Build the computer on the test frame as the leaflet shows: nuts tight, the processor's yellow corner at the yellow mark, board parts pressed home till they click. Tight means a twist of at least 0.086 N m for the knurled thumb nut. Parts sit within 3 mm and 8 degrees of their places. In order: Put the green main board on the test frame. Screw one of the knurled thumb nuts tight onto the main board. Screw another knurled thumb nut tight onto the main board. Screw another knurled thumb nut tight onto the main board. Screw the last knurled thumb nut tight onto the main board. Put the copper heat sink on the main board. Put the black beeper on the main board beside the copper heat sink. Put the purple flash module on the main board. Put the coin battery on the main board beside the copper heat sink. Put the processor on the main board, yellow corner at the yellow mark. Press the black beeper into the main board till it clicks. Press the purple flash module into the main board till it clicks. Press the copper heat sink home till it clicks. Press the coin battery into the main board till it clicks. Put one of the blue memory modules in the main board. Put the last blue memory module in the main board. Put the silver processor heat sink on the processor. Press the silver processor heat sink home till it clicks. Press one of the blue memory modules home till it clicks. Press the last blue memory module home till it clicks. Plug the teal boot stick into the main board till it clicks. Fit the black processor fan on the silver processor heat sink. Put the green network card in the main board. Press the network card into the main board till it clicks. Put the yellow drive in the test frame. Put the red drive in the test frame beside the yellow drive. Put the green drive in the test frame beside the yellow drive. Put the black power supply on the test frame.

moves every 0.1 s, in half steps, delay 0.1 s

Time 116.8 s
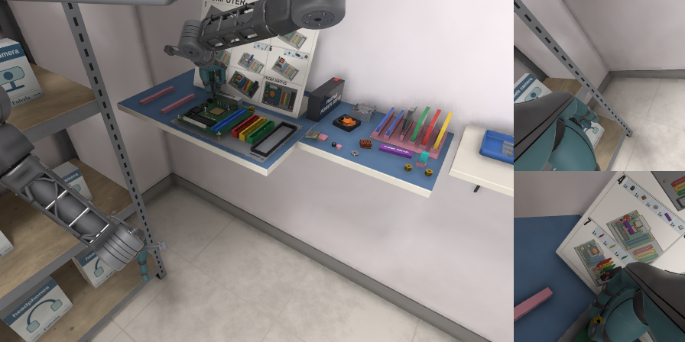C540 R467611483499600500550501587005t515538624i524557624m506559624r490540563e524531413 L427682376500600500534500406096t515512623i521394624m504394625r487393622e387558360

R504498501501602498500t501506498i499497499m501498499r500500501
R504500499499576498500t500499500i500501500m501502500e409486509
R504500499501516498500t500497500i500504500m500504500
R504500501501456498500t500497500i500504500m500504500
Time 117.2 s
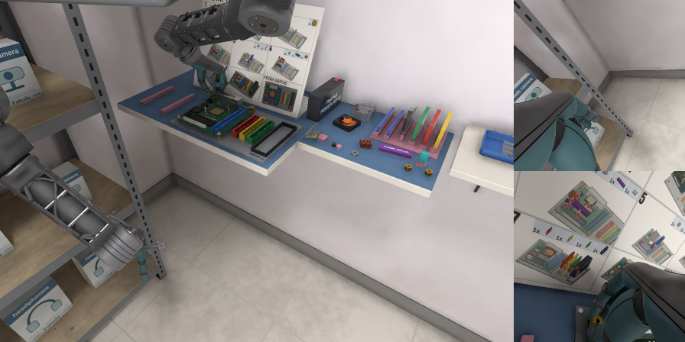C540 R467611484499600500592501540009t515536624i524558625m506560625r490540564e507531414 L427682376500600500534500406096t515512623i521394624m504394625r487393622e387558360

R504500499500412500500m500503500e602498504
R498498499500392500500m500501500
R496498499500382500500t499500499e617472504
R497498497500382500500t499500500i499496501m500496501r500500502
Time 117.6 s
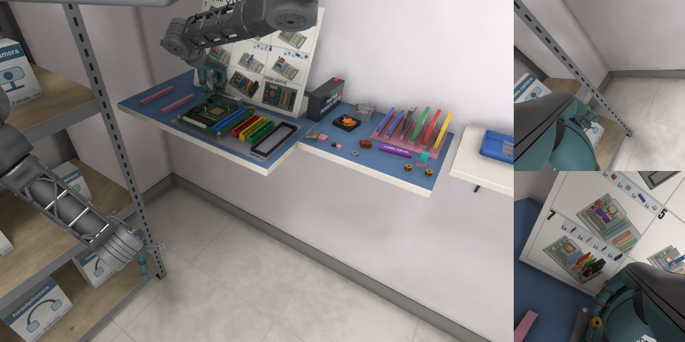C540 R468611483500600500552500586015t516533624i524562625m506564625r490540564e528529415 L427682376500600500534500406096t515512623i521394624m504394625r487393622e387558360

R497498495499396502500
R497498495499420502500t500498501i500495500m500496501e557466505
R497500497499480502500t500502500i500498499m500499499
R498500499499540502500t501511497i499494497m500495497r500500499
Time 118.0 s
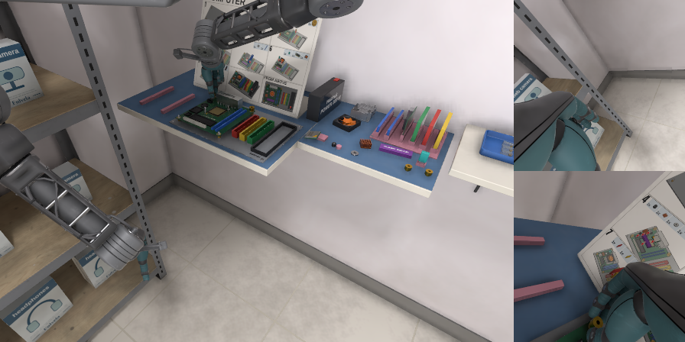C540 R468611483501600500490500600013t515532624i524558626m506560626r490540566e540523415 L427682376500600500534500406096t515512623i521394624m504394625r487393622e387558360

R498502499499586502500t502521493i498490496m499491495r500500497e439534494
R502502501500608500500t503526489i497487495m499487494
R504500501501616498500t503523490r500500497
R506500502501616498500t501517493i498492497m500490496e382518500
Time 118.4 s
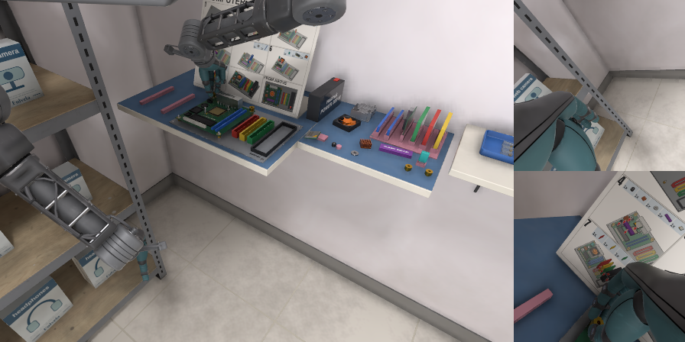C540 R467611483499600500550501587005t516537623i523555624m506560625r490540563e523530414 L427682376500600500534500406096t515512623i521394624m504394625r487393622e387558360

R506502500499602498500t499506498i500498499m500497499r500500501
R505502497499576498500t499498500i501502500m500502500
R503500495501516498500t499497500i501504500m500504500
R503500497500456500500m500504500
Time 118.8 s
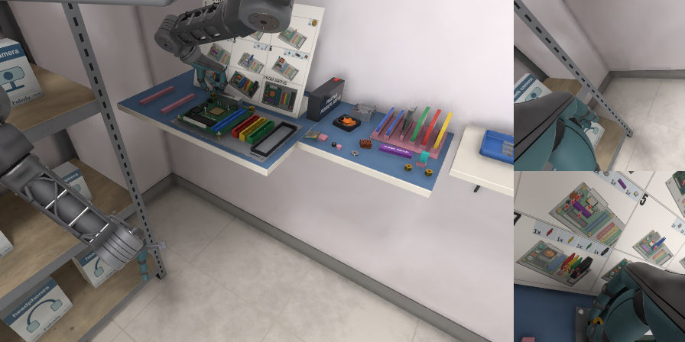C540 R467611484500600500592500540008t517535623i524557625m506561625r490540563e507531414 L427682376499600500534500406096t515512623i521394624m504394625r487393622e387558360

R505500497500412500500t499498500e605498503
R500500500500390500500m500501500
R496500499500380500500i499500500m500499500e617474504
R497498497500382500500t499498501i499498501m500496501r500500502
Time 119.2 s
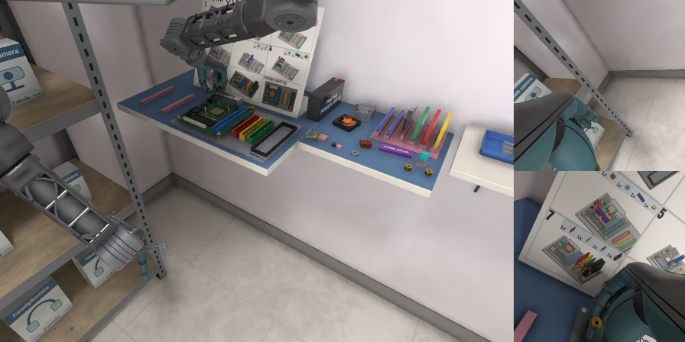C540 R468611483500600500552500586014t516533624i524559624m506564625r490540564e528529414 L427682376500600500534500406096t515512623i521394624m504394625r487393622e387558360

R497498495499394502500e586462504
R497498495499418502500m500496500r500500502
R497498495501478502500t500505499i500498499m500498499
R497500497499540502500t501516495i499494497m500494496r500500498e476516496
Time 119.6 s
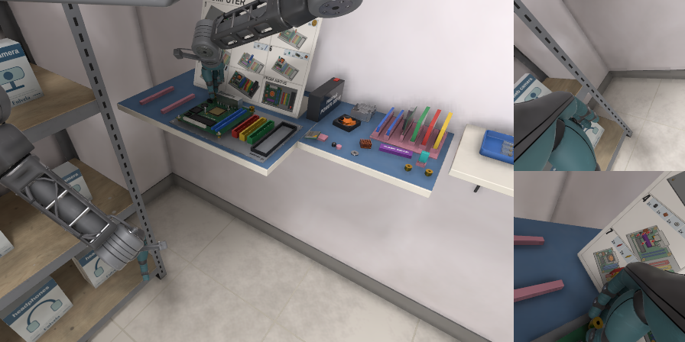C540 R468611483501600500491500600013t515531624i523558626m506560626r490540566e540524415 L427682376500600500534500406096t515512623i521394624m504394625r487393622e387558360

R496502499499586502500t503525490i498489495m499490494r500500497
R499500502500606500500t503524490i498488495m499489494e412534497
R502498501501614498500m499489495r500500497
R503498503501614498500t502517494i498491497m500492497
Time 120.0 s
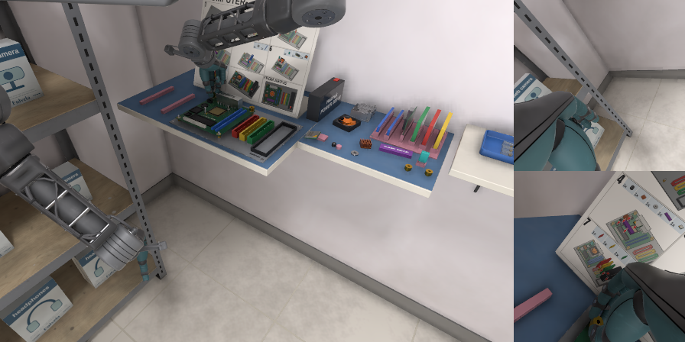C540 R468611483499600500550501587005t515537623i524556624m505558624r490540563e523530414 L427682376500600500534500406096t515512623i521394624m504394625r487393622e387558360

R504500501501602498500t501506498i499497499m500497499r500500501e386504501
R504500499501578498500t500499500i499502500m500502500
R504500499501518498500t500498500i500503500m500503500
R502500499500456500500
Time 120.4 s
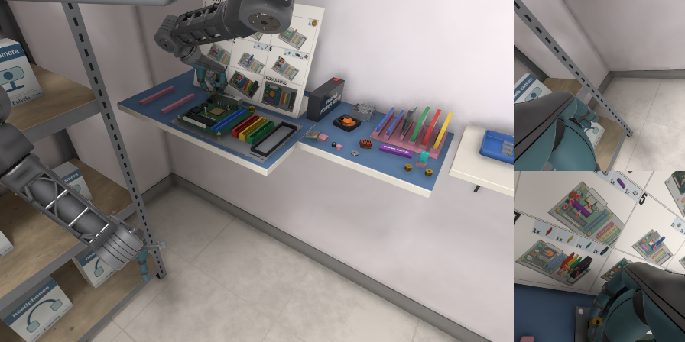C540 R468611484499600500592500539009t515535623i524558625m505559624r490540563e507531414 L427682376500600500534500406096t515512623i521394624m504394625r487393622e387558360

R502500499500410500500e603500502
R500498500500390500500
R498498499500382500500e617474504
R497498495500384500500t499498501i500497501m501498502r500500503
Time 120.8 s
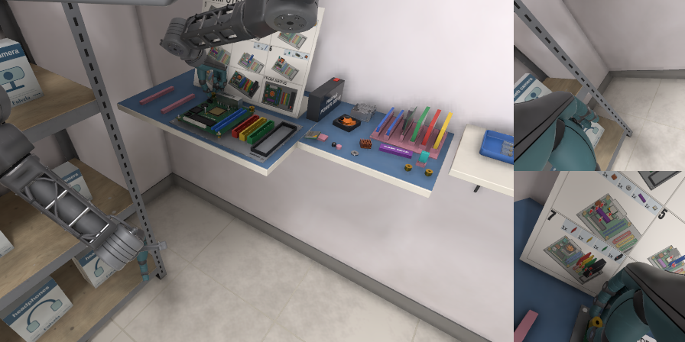C540 R468611483500600500551500586012t515533624i524559625m505561624r490540564e529529414 L427682376500600500534500406096t515512623i521394624m504394625r487393622e387558360

R497498495500396500500m501498501
R497498495499420502500t500498501m501497501r500500502e557466505
R497500497499478502500t501506499i499498499m500498499
R498500499499540502500t502517495i498493497m499494497r500500497
